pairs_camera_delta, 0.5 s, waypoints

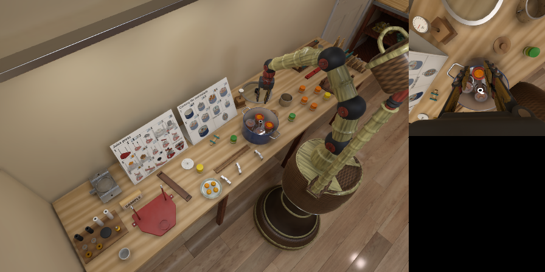R 387 -249 1698, -1 58 81, 99 12 -7, 37. Base. Camera 1435, 0 -57 -82

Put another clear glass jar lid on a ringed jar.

position x=+4 y=-22 z=+51 rotation rx=+0.7 ry=+0.3 rz=+0.4 grip=+1 | base forward=+0 left=+0 turn_left=+0.0
